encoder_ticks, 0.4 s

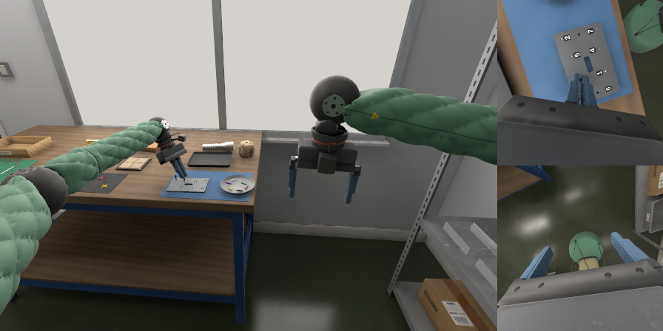R joints 96 36 -81 118 -81 98 -98, 641 -50 229, 0 0 -100, 0 -100 0, 110. L joints 80 40 -78 47 110 -96 -105, 975 448 33, -19 -47 -86, -93 37 0, 4. Torso joints 617. Camera 156 18 552, 86 17 -47, 19 -98 0
3136,2462,1123,3387,1129,3169,936,110,2955,2503,1159,2581,3299,955,856,4,617

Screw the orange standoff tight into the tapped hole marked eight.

3136,2462,1123,3387,1129,3169,936,110,2955,2503,1159,2580,3295,958,858,19,617
